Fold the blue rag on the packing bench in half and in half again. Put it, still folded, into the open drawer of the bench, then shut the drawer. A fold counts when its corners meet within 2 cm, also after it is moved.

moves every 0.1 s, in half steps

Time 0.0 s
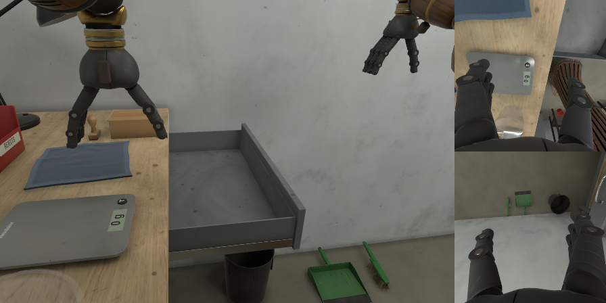C524 R626528479500600500401500484126t500425645i523574647m500574647r477574647e639498399 L450545376500600500599500516126t500576645i523426647m500426647r477426647e447464293

hold
hold
L503500503500498498500
L507500506503494497500
L510502509506490493500
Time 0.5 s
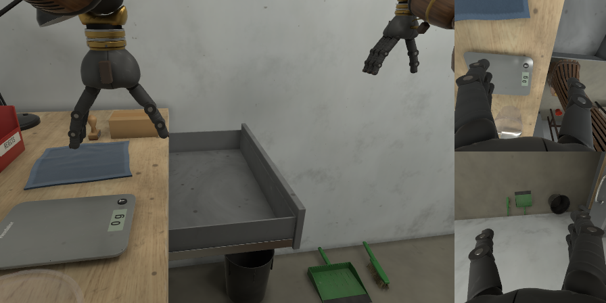C524 R626529479500600500401500484126t500425645i523574647m500574647r477574647e639498399 L451545377501600501598498518126t500576645i523426647m500426647r477426647e447466293

R500498498 L514502511506486491500
L519500517509482488500
L524500522511478486500
L525500526512474482500
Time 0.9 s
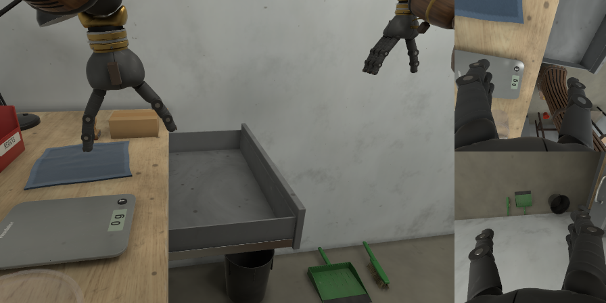C524 R626528479500600500401500484126t500425645i523574647m500574647r477574647e639498398 L455545381509599508595489531126t500576645i523426647m500426647r477426647e447465293

L530498532513472478500
L531496536514468477500
L532492540515462473500
L533488545514458468500
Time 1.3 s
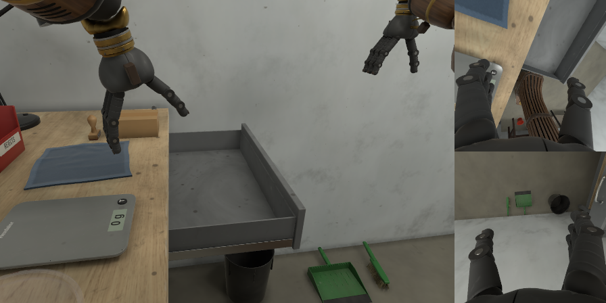C524 R626528479500600500401500484126t500425645i523574647m500574647r477574647e639498398 L461544389523595522580469551126t500576645i523426647m500426647r477426647e448469293

L532484547515456464500
L531480552513452460500
L526474555512448458500
L523470559513446454500
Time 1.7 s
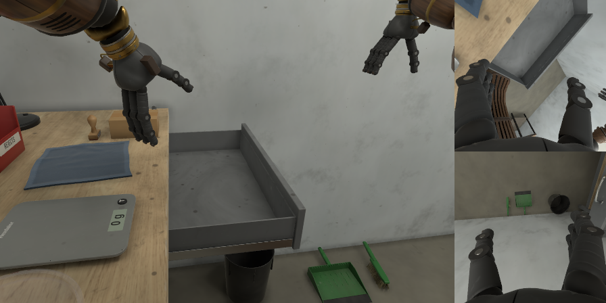C524 R626528479500600500401500484126t500425645i523574647m500574647r477574647e639498398 L468540400538583542545444570126t500576645i523426647m500426647r477426647e449474292

L517464559512444447500
L509458560509440443500
L498454559508440438500
L490452559509440434500
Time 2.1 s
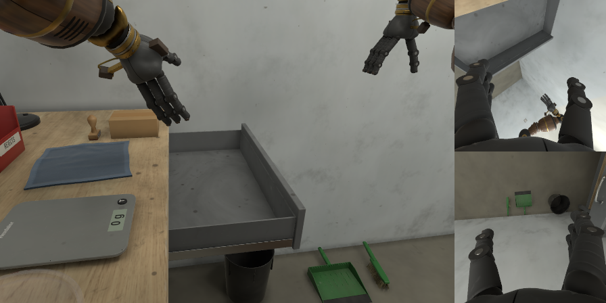C524 R626528479500600500401500484126t500425645i523574647m500574647r477574647e639498398 L470530414544561566485433572126t500576645i523426647m500426647r477426647e451479292

L480452559508438430500
L469452554505438425500
L460454548504438421500
L449458543505440417500
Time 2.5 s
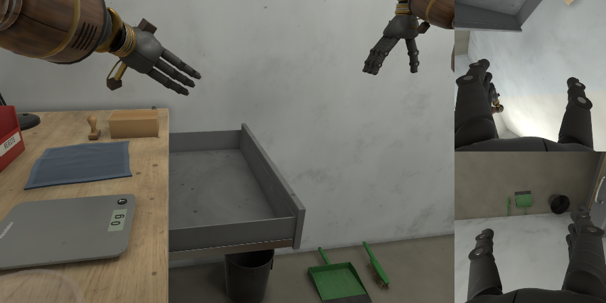C524 R626528479500600500401500484126t500425645i523574647m500574647r477574647e639498398 L464519427535535587423457548126t500576645i523426647m500426647r477426647e453484292

L438466537508440414500
L427474530506440411500
L421484521507442409500
L417494513510444406500
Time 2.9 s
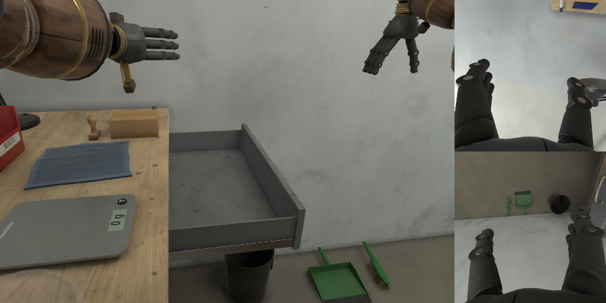C524 R626528479500600500401500484126t500425645i523574647m500574647r477574647e639498398 L448513433509515599402518506126t500576645i523426647m500426647r477426647e456491292

L417506505512444404500
L417520497512444404500
L419534487512444404500
L425546480514444405500
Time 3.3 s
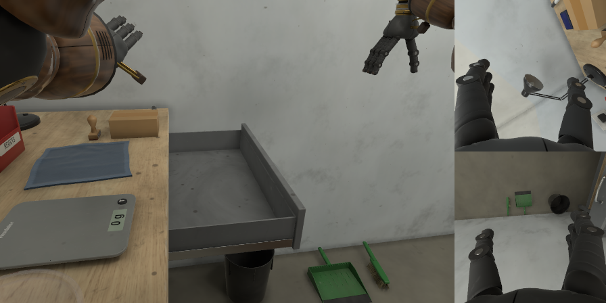C524 R626528479500600500401500484126t500425645i523574647m500574647r477574647e639498398 L428517433476512596444579476126t500576645i523426647m500426647r477426647e460498294

L432560474516444407500
L444570468515444409500
L455578463515444409500
L468584460516444413500
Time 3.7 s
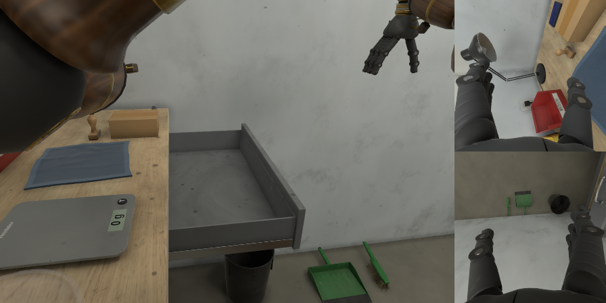C524 R626528479500600500401500484126t500425645i523574647m500574647r477574647e639498398 L415533426451528582520596479126t500576645i523426647m500426647r477426647e464504295

L479584460515442417500
L485572466513440425500
L490550479513442435500
L493528494512444447500
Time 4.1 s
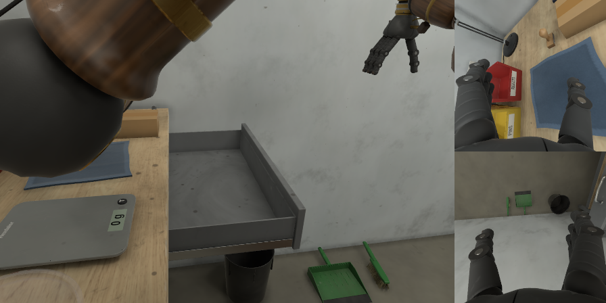C524 R626528478500600500401500484126t500425645i523574647m500574647r477574647e639498398 L411549418441551563571569510126t500576645i523426647m500426647r477426647e468509300

L495512503512448458500
L503506505511452462500
L509504506509454463500
L517502508508456465500
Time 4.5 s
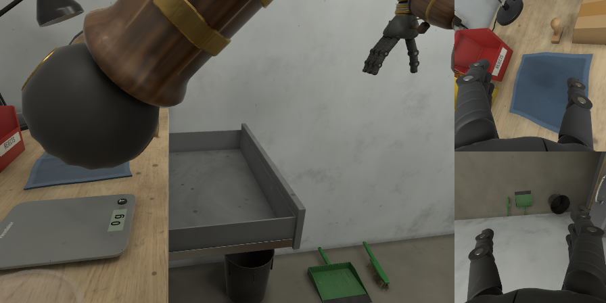C524 R626529479500600500401500484126t500425645i523574647m500574647r477574647e639498398 L411552419439565545579543544126t500576645i523426647m500426647r477426647e472513311

L523500507508458467500
L527500508507462469500
L529498509504464472500
L529496509502468474500
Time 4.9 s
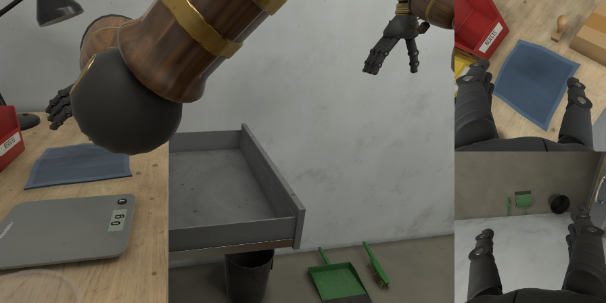C524 R626528479500600500401500484126t500425645i523574647m500574647r477574647e639498398 L417552421445577532570522568126t500576645i523426647m500426647r477426647e475515321

L531494509502470476500
L531492509503474478500
L529492507502476482500
L527492506500480484500
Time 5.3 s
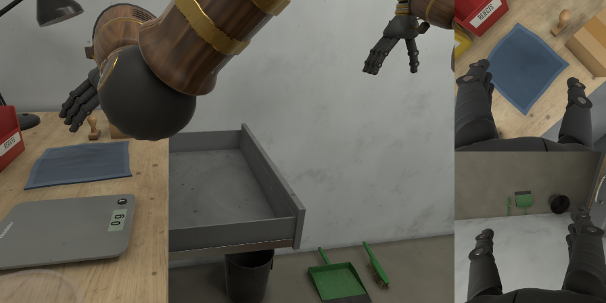C524 R626529479500600500401500484126t500425645i523574647m500574647r477574647e639498398 L424551422453585522557510582126t500576645i523426647m500426647r477426647e478515329

L525492506499482485500
L521492505501484488500
L518492504500488490500
L514494503500492492500
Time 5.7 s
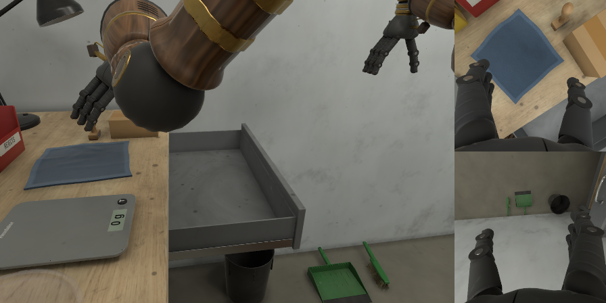C524 R626529479500600500401500484126t500425645i523574647m500574647r477574647e639498398 L428550424458589518548505588126t500576645i523426647m500426647r477426647e479514334

L510494502499494494500
L506496499
hold
hold
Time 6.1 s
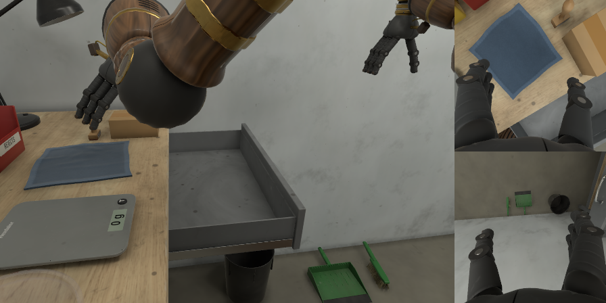C524 R626528479500600500401500484126t500425645i523574647m500574647r477574647e639498398 L430549424461591516545504589126t500576645i523426647m500426647r477426647e480514335

L500500500
hold
L494506499498496500500t500493500i500507500m500507500r500507500
L478520497497492497500t500488500i500512500m500512500r500512500
L464532498493488494500t500488500i500511500m500511500r500511500
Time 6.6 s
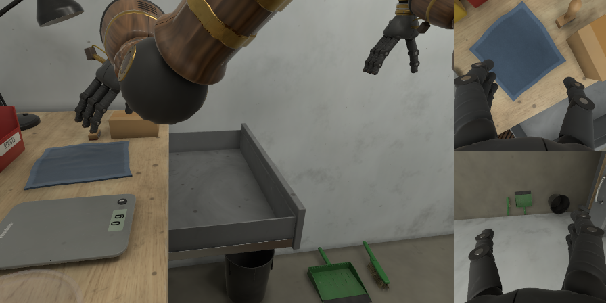C524 R626528478500600500401500484126t500425645i523574647m500574647r477574647e639498398 L427552424462592513541505591114t500567645i523435647m500435647r477435647e480513337

L457536498493486494500t500491500i500511500m500511500r500511500
L459540499493488494500t500493500i500511500m500511500r500511500
L464542498493488494500t500494500i500511500m500511500r500511500
L470544497493490494500t500494500i500511500m500511500r500511500
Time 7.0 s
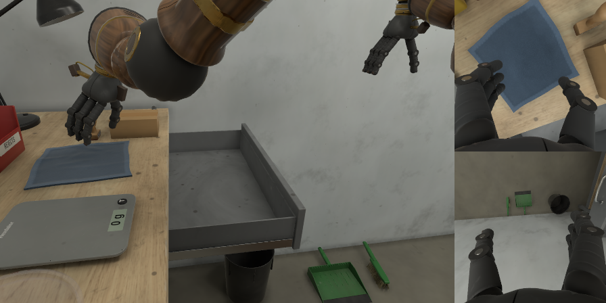C524 R626528479500600500401500484126t500425645i523574647m500574647r477574647e639498398 L418561423466594504533508594094t500559646i523448647m500448647r477448647e480508345

L480548497497494497500t500493500i500511500m500511500r500511500
L486548497498496500500t500492499i500504500m500504500r500504500
L494542499t500491499i500504500m500504500r500504500
L500528500t500491500
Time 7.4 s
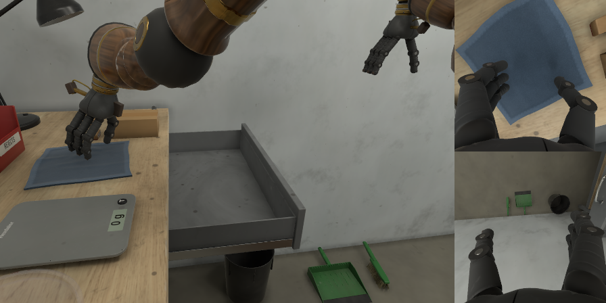C524 R626528479500600500401500484126t500425645i523574647m500574647r477574647e639498398 L416570423467594501530510595079t500552645i523455647m500455647r477455647e481505350

L502514499t500497500i500504500m500504500r500504500
Lt500501500i500501500m500501500r500501500
Lt500497500
Lt500491499i500505499m500505499r500505499
Lt500498500i500500499m500500499r500500499
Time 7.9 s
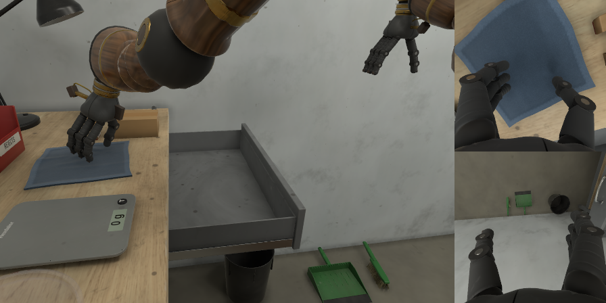C524 R626528479500600500401500484126t500425645i523574647m500574647r477574647e639498398 L416572423466594501531510595071t500547645i523458647m500458647r477458647e482506350

L498500500t500494500i500503500m500503500r500503500
Lt500501500i500497500m500497500r500497500
hold
Lt500501500i500498500m500498500r500498500
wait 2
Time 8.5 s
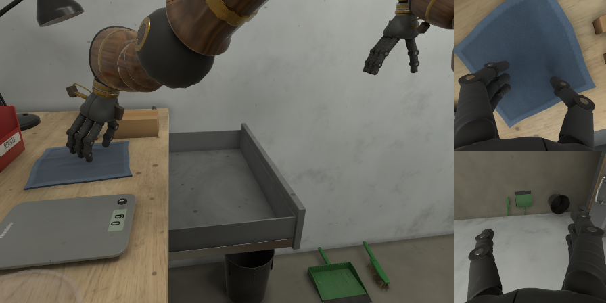C524 R626528479500600500401500484126t500425645i523574647m500574647r477574647e639498398 L416572423466594501531510595069t500544645i523457646m500457646r477457646e482505351

hold
L500502500
L500508500
L502510499
L502510499
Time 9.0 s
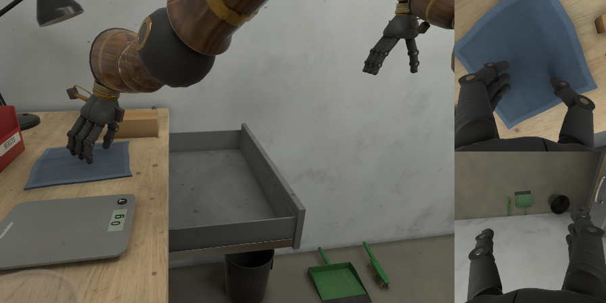C524 R626528479500600500401500484126t500425645i523574647m500574647r477574647e639498398 L416574423466594501531510595070t500544645i523457646m500457646r477457646e482505351

L500510500
L500510500
L500510500
L500512500
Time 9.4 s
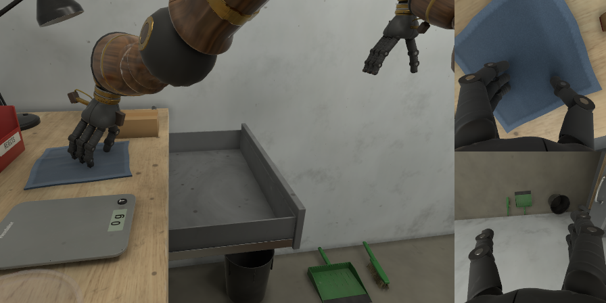C524 R626528479500600500401500484126t500425645i523574647m500574647r477574647e639498398 L416576423466594501531510595070t500544645i523457646m500457646r477457646e482505352

L500510500
L500500500
Lt500501500
hold
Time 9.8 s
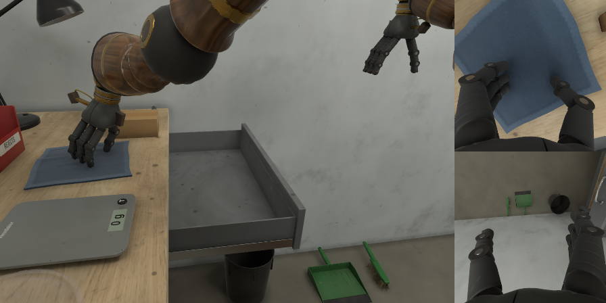C524 R626528478500600500401500484126t500425645i523574647m500574647r477574647e639498398 L416576423466594502531509595069t500544645i523457646m500457646r477457646e482505352

L500500498
hold
hold
L500504498
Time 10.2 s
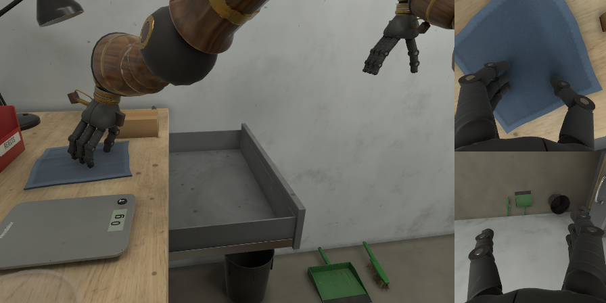C524 R626528478500600500401500484126t500425645i523574647m500574647r477574647e639498398 L416576423466594501531509595070t500545645i523457646m500457646r477457646e482505352

L505506497t500501500
L530506495500504500500r500500501
L557506493499508498500
L572504490499510498500
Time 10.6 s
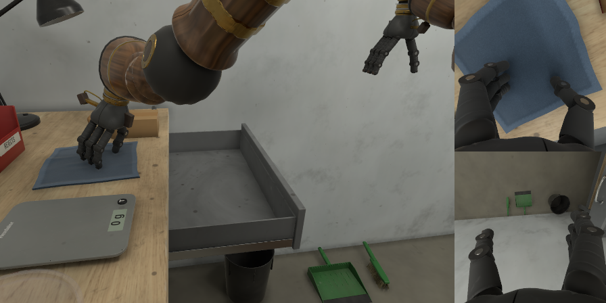C524 R626528478500600500401500484126t500425645i523574647m500574647r477574647e639498398 L424576422467594503534509594070t500545645i523457646m500457646r477456647e484510347

L574506491500510500500
L574506493500508500500
L574506493498508500500
L574506493499508498500r500502500
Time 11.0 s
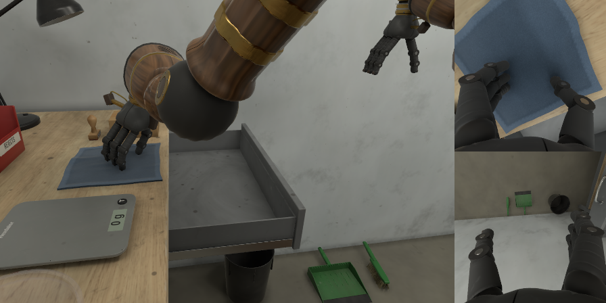C524 R626528478500600500401500484126t500425645i523574647m500574647r477574647e639498398 L439576421467594505540510591070t500545645i523457646m500457646r477456647e489519339

L567506493500508498500
L542506496
L517502498
L504488499498502500500
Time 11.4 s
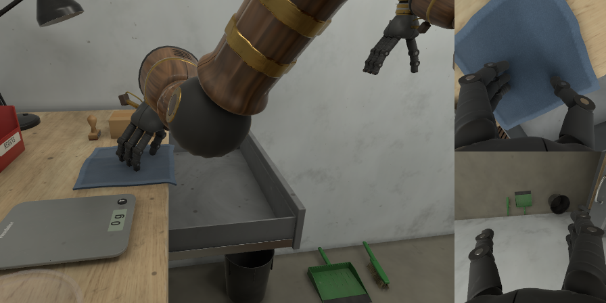C524 R626528478500600500401500484126t500425645i523574647m500574647r477574647e639498398 L447576420467594506543509590070t500545645i523457646m500457646r477457647e493523335

L502472500r500502499
L504456501496506501500r500501499
L508448500493514504500r500499500
L515460499488522506500t500499500
